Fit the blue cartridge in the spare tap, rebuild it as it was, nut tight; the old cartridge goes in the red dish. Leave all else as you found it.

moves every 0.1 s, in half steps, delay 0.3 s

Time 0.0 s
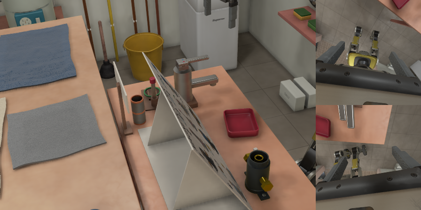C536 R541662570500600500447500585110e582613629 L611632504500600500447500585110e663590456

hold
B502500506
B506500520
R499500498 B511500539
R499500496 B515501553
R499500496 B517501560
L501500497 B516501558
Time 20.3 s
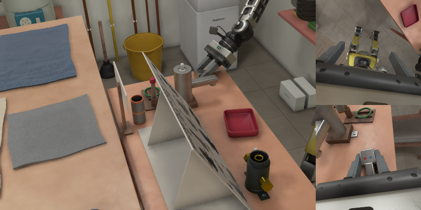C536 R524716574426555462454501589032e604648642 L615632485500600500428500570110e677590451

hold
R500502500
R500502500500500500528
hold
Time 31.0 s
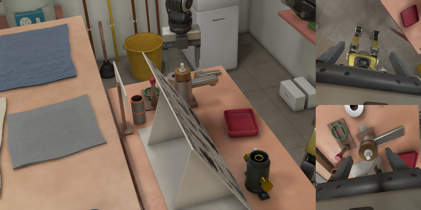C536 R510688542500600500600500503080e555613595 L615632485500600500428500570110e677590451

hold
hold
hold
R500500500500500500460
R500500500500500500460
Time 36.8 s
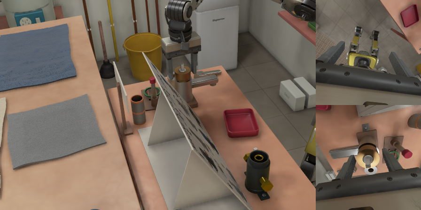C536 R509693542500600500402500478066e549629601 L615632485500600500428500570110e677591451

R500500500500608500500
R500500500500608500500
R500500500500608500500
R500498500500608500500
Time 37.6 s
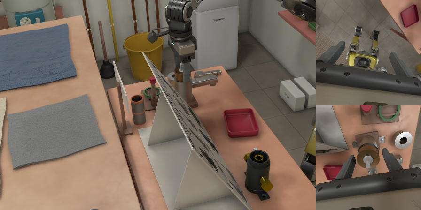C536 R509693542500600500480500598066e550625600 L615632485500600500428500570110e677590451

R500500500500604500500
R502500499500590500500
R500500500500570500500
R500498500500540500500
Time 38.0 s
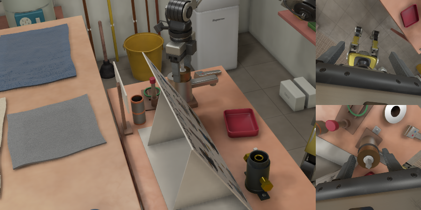C536 R509693542500600500556500583066e551621598 L615632485500600500428500570110e677590451

hold
R500500500498502501500
hold
R500500500500500500500
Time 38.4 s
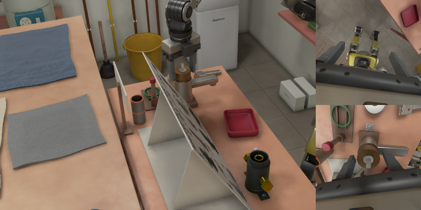C536 R509693542500600500585500552066e552619597 L615632485500600500428500570110e677590451

R500500500500500500460
R500500500500500500460
R500502500500500500460
R500502500500500500490
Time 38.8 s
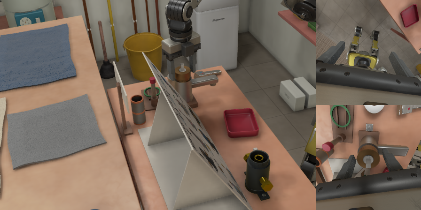C536 R510693542500600500585500552064e552619597 L615632485500600500428500570110e677590451

R500502500500496500490
R500502500500474500490
R500502500500446500500
R500500500500420500500
R500500500500402500500
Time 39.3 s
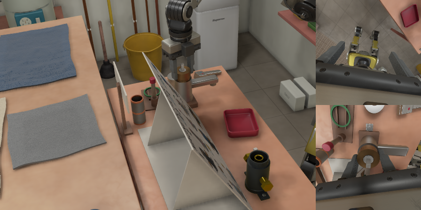C536 R510693542500600500585500553049e552619597 L615632485500600500428500570110e677590451

R500500500500394500500
R500500500500392500500
R500500500500392500500
R500500500500392500500
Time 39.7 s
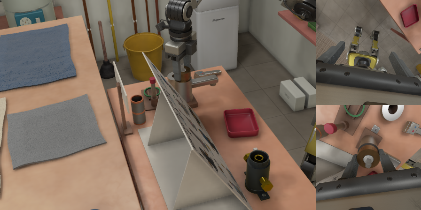C536 R510693542500600500546500589049e551622599 L615632485500600500428500570110e677590451

R500500500500392500500
R500500500500392500500
R500500500500392500500
R500500500500392500500
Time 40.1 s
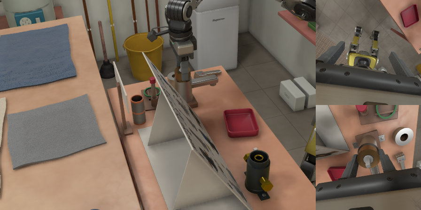C536 R510693542500600500469500595049e550625600 L615632485500600500428500570110e677590451

R500500500500392500500
R500500500500392500500
R500500500500392500500
R500500500500392500500
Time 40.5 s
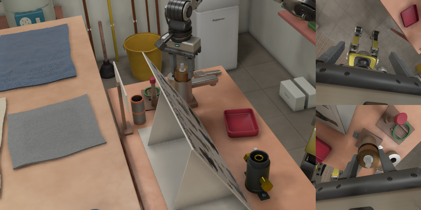C536 R510693542500600500411500545049e550628601 L615632485500600500428500570110e677590451

R500500500498392501500
R500500500498392501500
R500500500500392500500
R498500501500392500500
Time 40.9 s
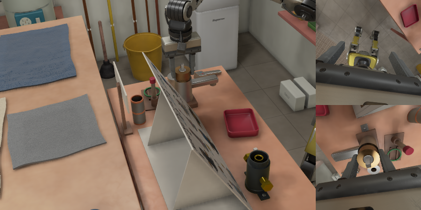C536 R510693542500600500405500469049e549629601 L615632485500600500428500570110e677590451

R498500501498392501500
R498500501500392500500
R500500500500392500500
R500500500500394500500
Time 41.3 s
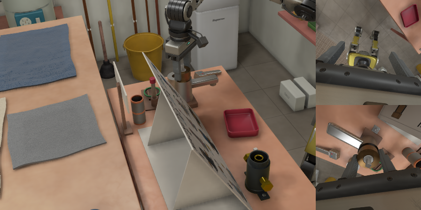C536 R510693542500600500455500410049e549631601 L615632485500600500428500570110e677590451

R500500500500410500500
R500500500500430500500
R500500500500460500500
hold
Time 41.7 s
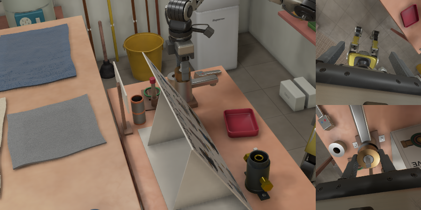C536 R510693542500600500532500405049e549632602 L615632485500600500428500570110e677590451

R500500500500498500500
hold
R500500500500500500517
R500500500500504500500
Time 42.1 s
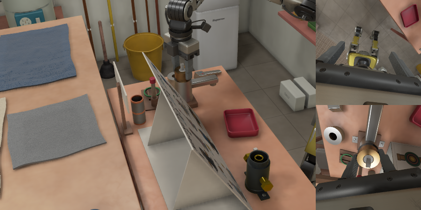C536 R510693542500600500561500421049e549632602 L615632485500600500428500570110e677590451

R500500500500510500500
R500500500500524500500
R500500500500544500500
R500500500500572500500
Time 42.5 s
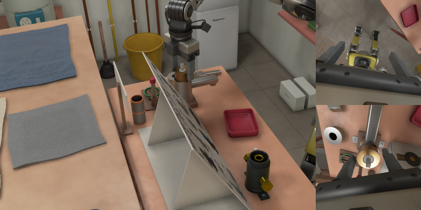C536 R510693542500600500560500420066e549632602 L615632485500600500428500570110e677590451

R500500500500594500500e500502500
R500500500500606500500
R500502500500608500500
R500500500500608500500
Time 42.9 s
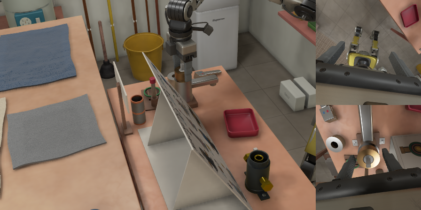C536 R510693542500600500532500405066e549632602 L615632485500600500428500570110e677590451

R500500500500608500500
R500500500500608500500
R500500500500608500500
R500500500500610500500
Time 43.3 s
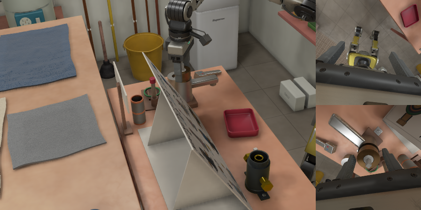C536 R510693542500600500456500410066e549631602 L615632485500600500428500570110e677591451

R500500500500610500500
R500500500500608500500e500496500
R499498498500608500500
R500500500500608500500
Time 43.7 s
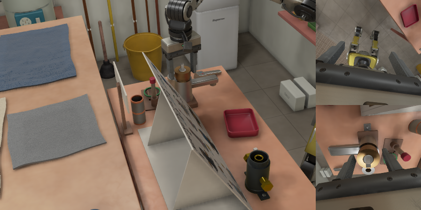C536 R510693542500600500405500469066e549629601 L615632485500600500428500570110e677591451

R500500500500608500500
R500500500500608500500
R500500500500608500500
R500500500500608500500
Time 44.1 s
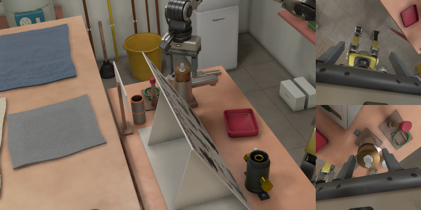C536 R509693542500600500411500546066e550627601 L615632485500600500428500570110e677590451

R500500500500608500500
R500500500500610500500
R500500500500610500500
R500500500500608500500
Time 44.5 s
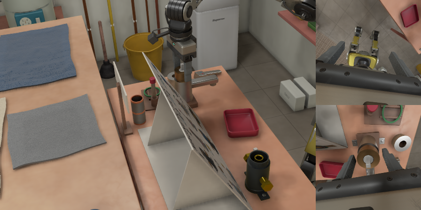C536 R509693542500600500470500595066e550625600 L615632485500600500428500570110e677590451

R500500500500604500500
R500500500500590500500
R500500500500572500500
R500498500498540501500
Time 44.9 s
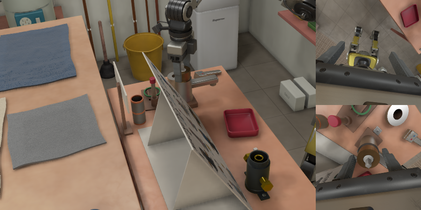C536 R509693542500600500548500588066e551621598 L615632485500600500428500570110e677590451

R500500500500514500500
hold
hold
R500500500500500500460
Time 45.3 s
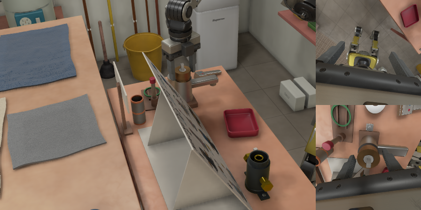C536 R509693542500600500585500553066e552619597 L615632485500600500428500570110e677590451

R500500500500500500460
R500500500500500500460
R500500500498500501490
R500500500498494501490
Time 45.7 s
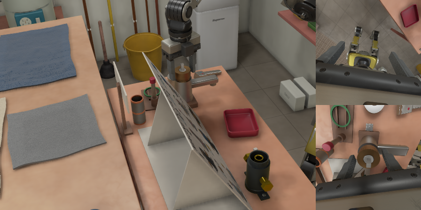C536 R509693542500600500585500552051e552618597 L615632485500600500428500570110e677590451

R500500500500472500490
R500500500500446500500
R500500500500422500500
R500500500500404500500
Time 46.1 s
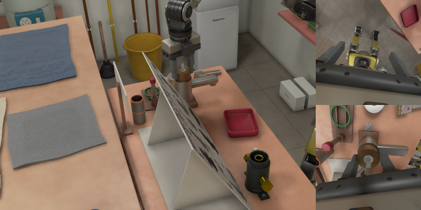C536 R510693542500600500585500553049e552619597 L615632485500600500428500570110e677590451

R500500500498394501500
R500500500498392501500
R500500500498392501500
R500500500498392501500
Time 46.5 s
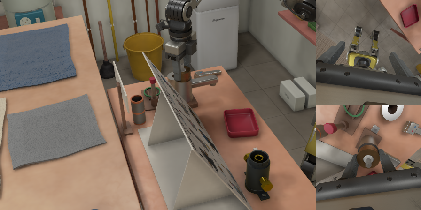C536 R510693542500600500546500589049e551622598 L615632485500600500428500570110e677590451

R500500500500392500500
R500500500500392500500
R500500500500392500500
R500500500500392500500
